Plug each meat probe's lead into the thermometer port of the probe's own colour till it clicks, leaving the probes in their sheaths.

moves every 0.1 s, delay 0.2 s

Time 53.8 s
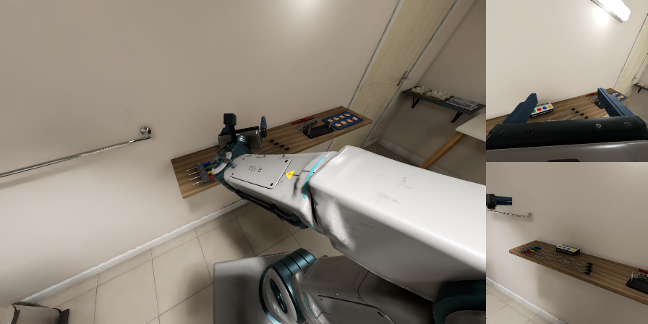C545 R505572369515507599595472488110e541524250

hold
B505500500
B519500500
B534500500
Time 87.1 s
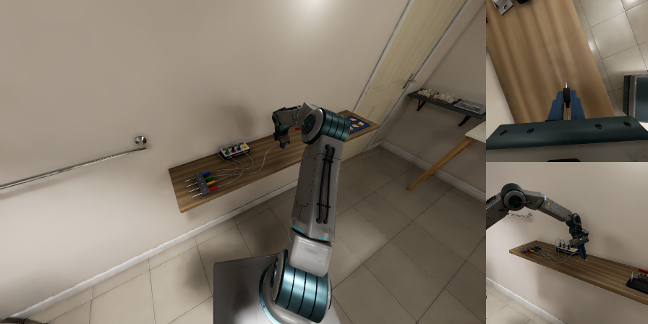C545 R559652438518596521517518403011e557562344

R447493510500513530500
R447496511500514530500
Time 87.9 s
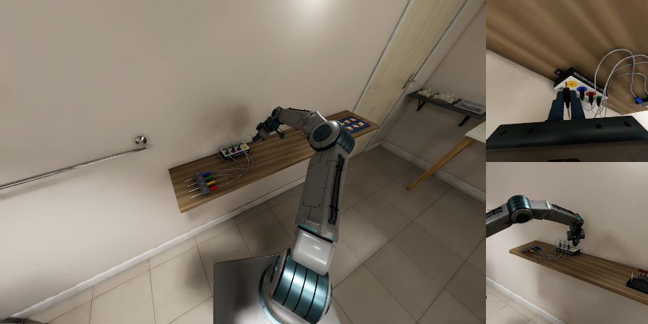C545 R516648446447580528464509407011e569576348

R486516504501503506500
R493510501
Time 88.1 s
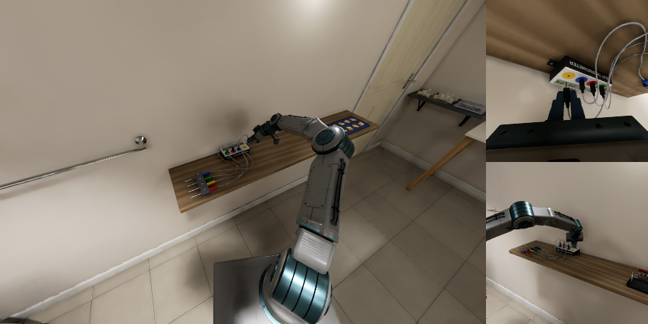C545 R509651448437571532457502410011e572582350

R497504500500500500500
hold
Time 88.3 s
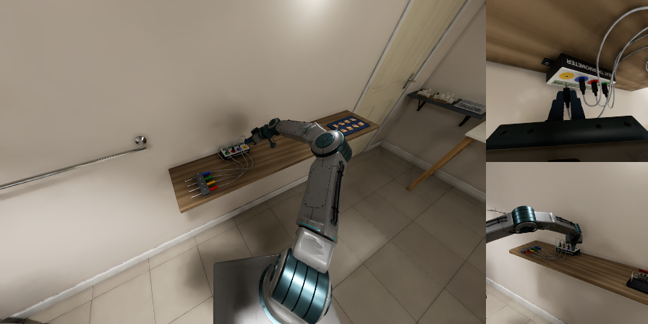C545 R506654449434567534454500411011e573585351

hold
R500502500
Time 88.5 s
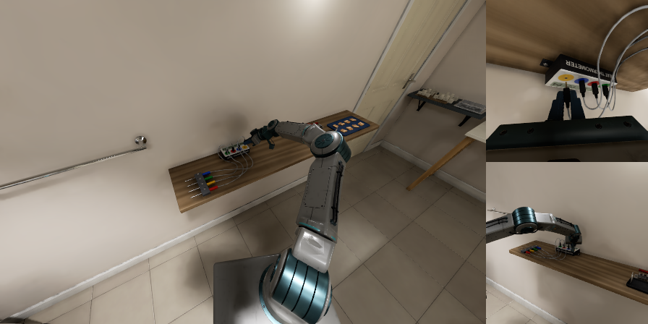C545 R505655449434567534454501411011e572586351

R500504500
R500504500
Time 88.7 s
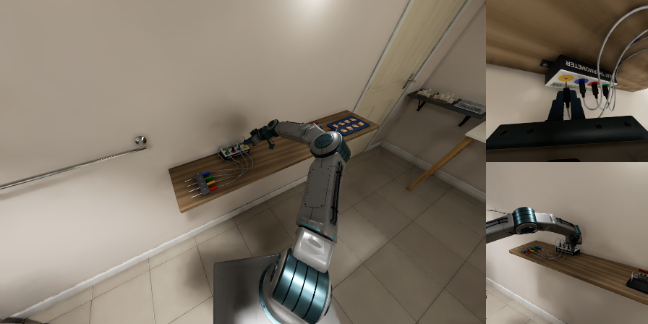C545 R505655449434567534454500411011e572586351

R500504500
R500504499
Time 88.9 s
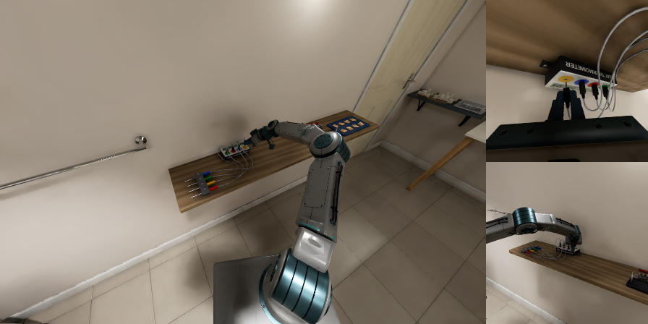C545 R505656449434567534454500411011e572587352

R500505500
R500506500
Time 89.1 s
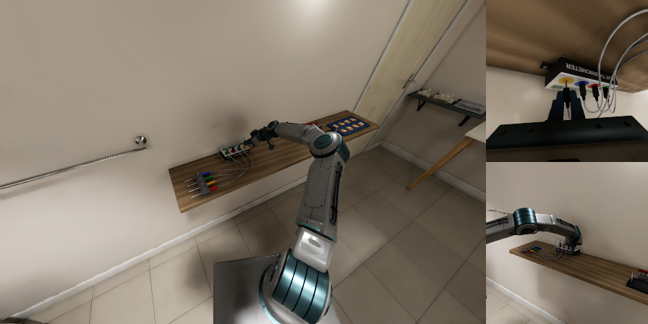C545 R505657449434567534454500411011e572587352

R500508500
R500511500
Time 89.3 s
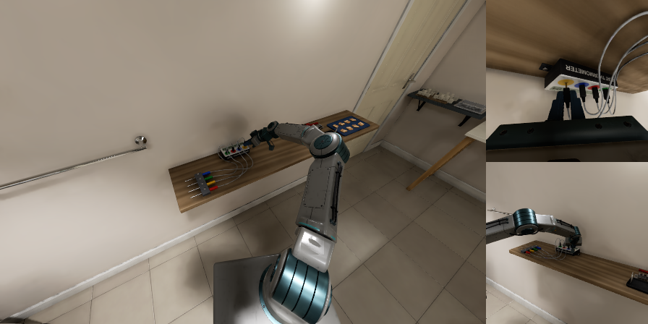C545 R505658449434567534454500411011e573588352

R500512500
R500514500
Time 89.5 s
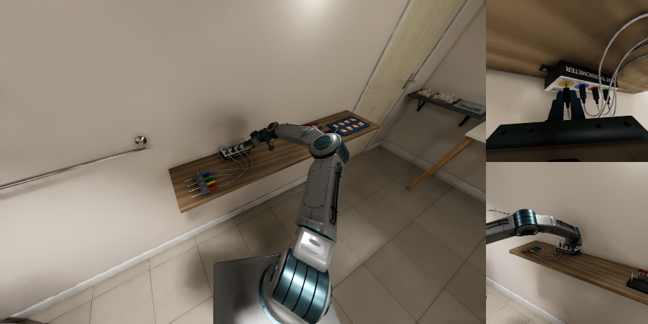C545 R505659449434567534454501411011e573588352

R500516500
R500514500
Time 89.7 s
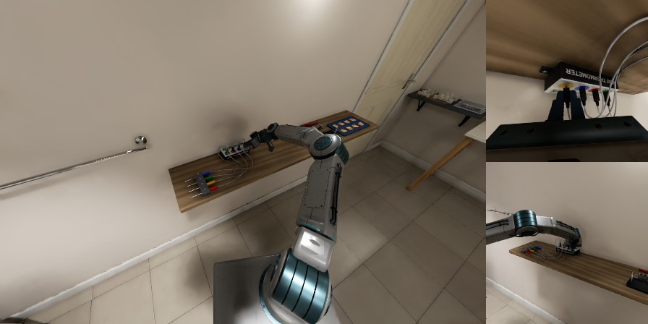C545 R505660450433566535454501411011e573589353

hold
hold
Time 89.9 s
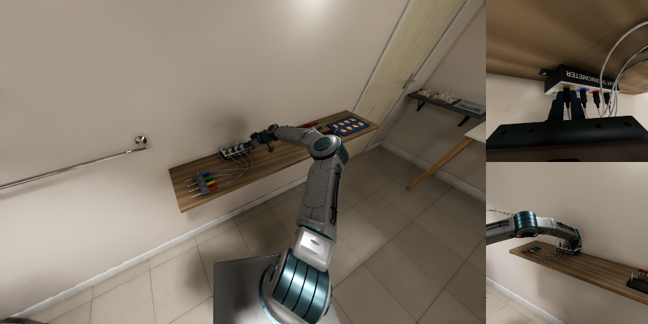C545 R505661450433566535454501411011e573590353

R500508500
R500503500
R500500500
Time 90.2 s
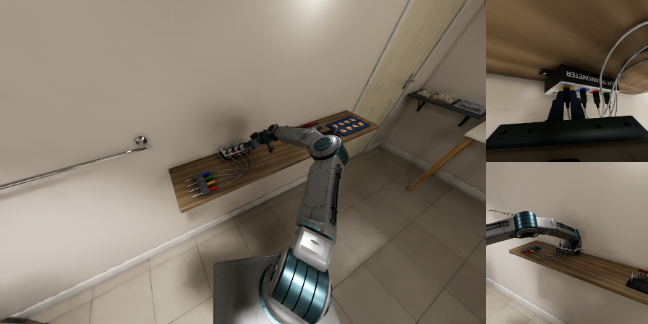C545 R505661450433565535454501411011e573591353

R500498500
R500497500
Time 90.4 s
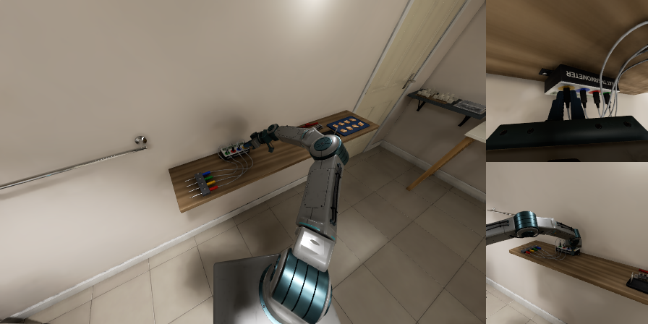C545 R505661449433566535454500411011e573590353

hold
hold
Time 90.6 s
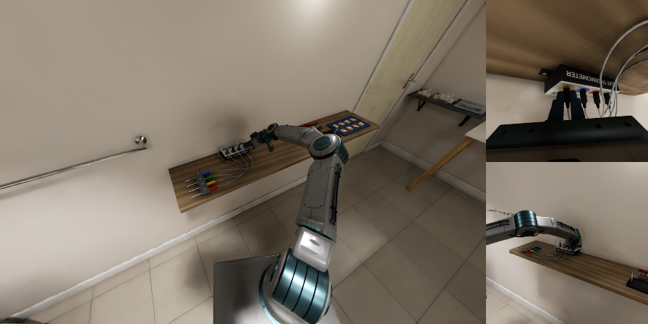C545 R505660449434567534454500411011e573589352

R500499500
R500500500501500500517
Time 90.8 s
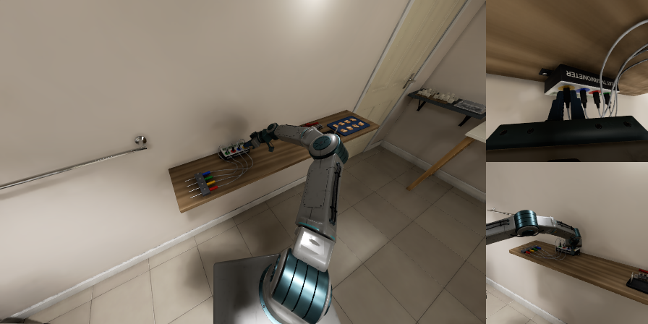C545 R505660449434567534454500411011e572589352

hold
hold
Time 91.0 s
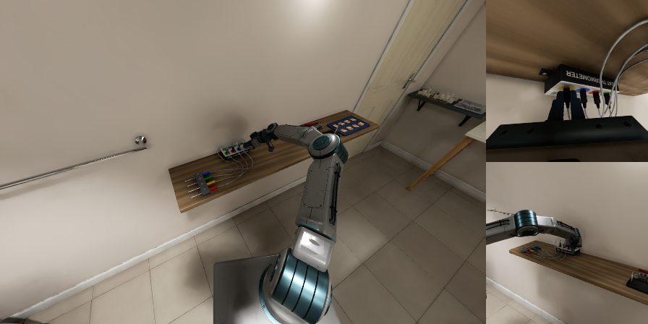C545 R505661449434567534454500411011e572589353

hold
R501500499
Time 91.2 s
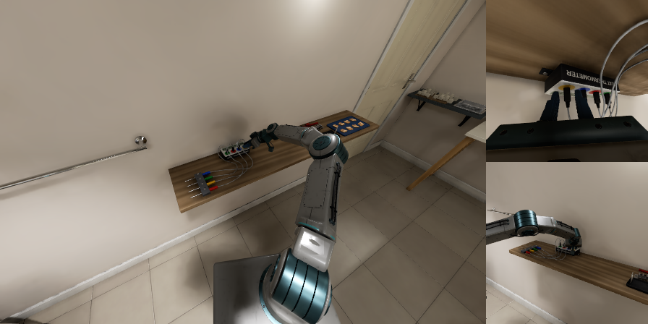C545 R505660449434567534454501411028e572589353

R504497497
R509491495
R515484492
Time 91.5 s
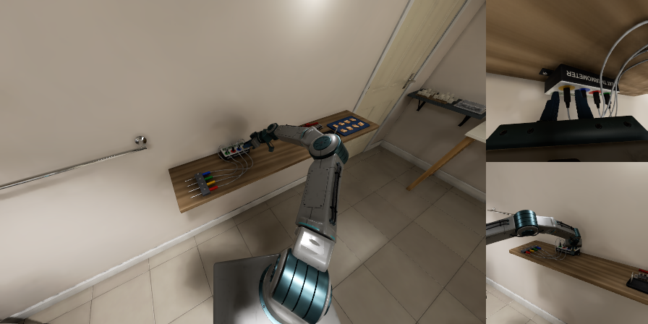C545 R505660449434567534454501411028e573589352

R519479490500500500509
R523473488
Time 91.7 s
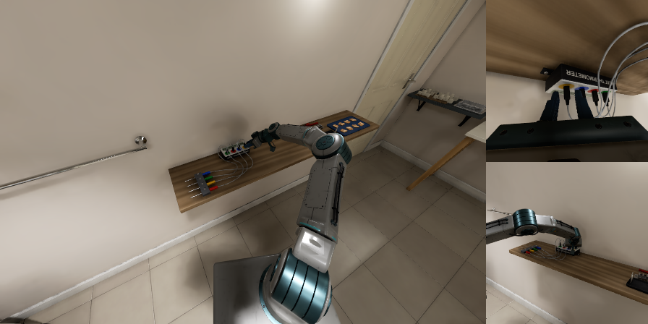C545 R508658448434567534454501411028e574588351

R525468487500500500529
R525465487
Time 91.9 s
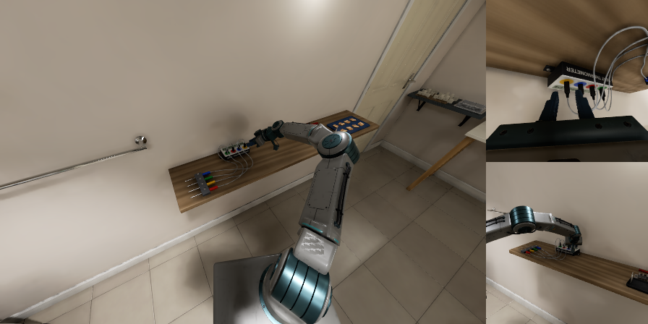C545 R512653446434567535454501411037e577584349

R524466487499500500515
R520470489
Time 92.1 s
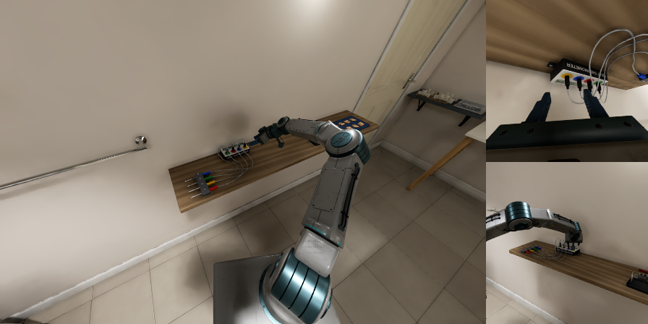C545 R517646443434567535454501411059e580579344

R516474492500499501506
R511480494
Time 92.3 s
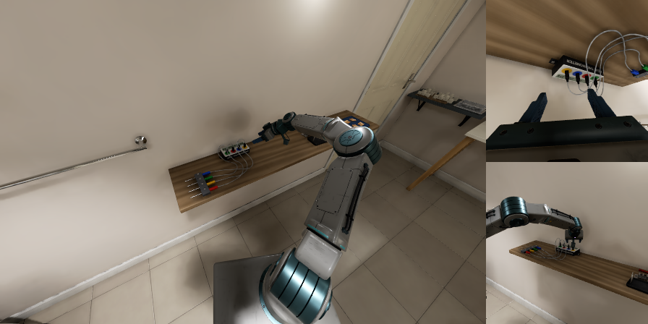C545 R522639440435567534454500411074e583575340

R507487497500500500500
R503493498
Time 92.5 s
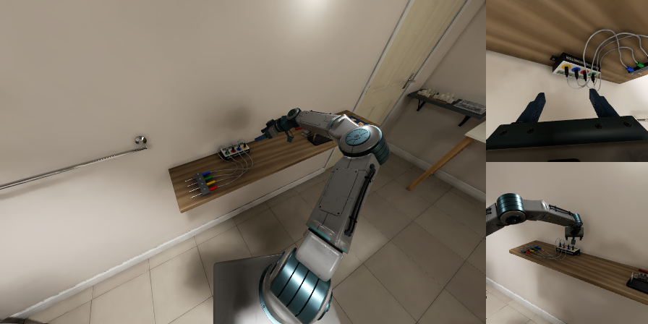C545 R525634439434567534454500411080e584572337

hold
hold
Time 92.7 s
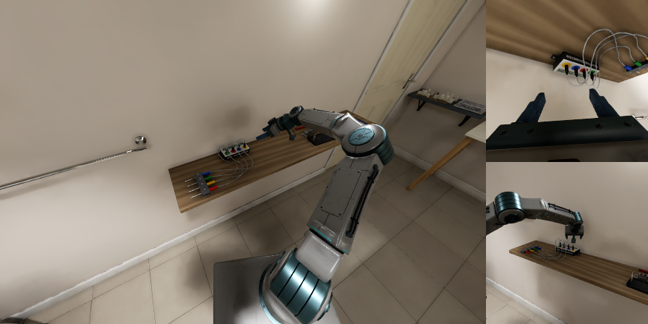C545 R526632438434567534454500411080e585570336

hold
hold
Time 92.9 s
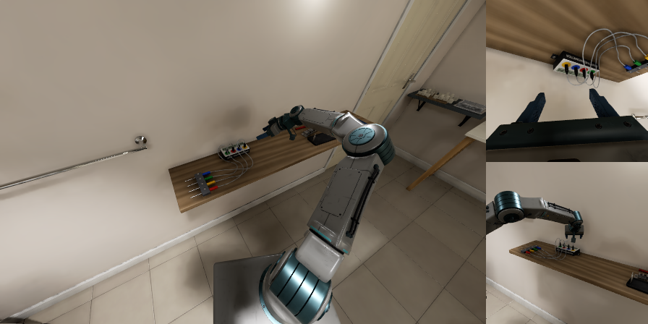C545 R527631438434567534454500411080e585570335

hold
hold
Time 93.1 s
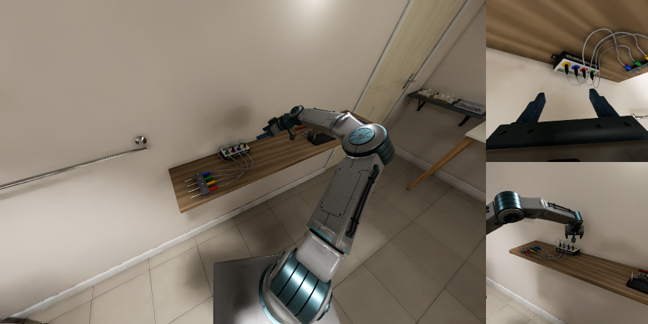C545 R527631438434567534454500411080e585570335

hold
hold
